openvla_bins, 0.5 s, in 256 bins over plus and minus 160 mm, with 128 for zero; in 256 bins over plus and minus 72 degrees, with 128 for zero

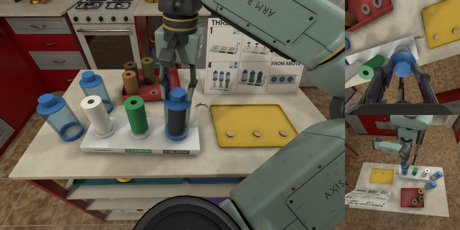R 14 -61 404, 0 67 74, 95 24 -21, 50. Base. Head 13 48. Camera 474, 0 -67 -74

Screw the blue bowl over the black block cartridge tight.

128 128 128 128 128 128 64 128 128 128 128 128
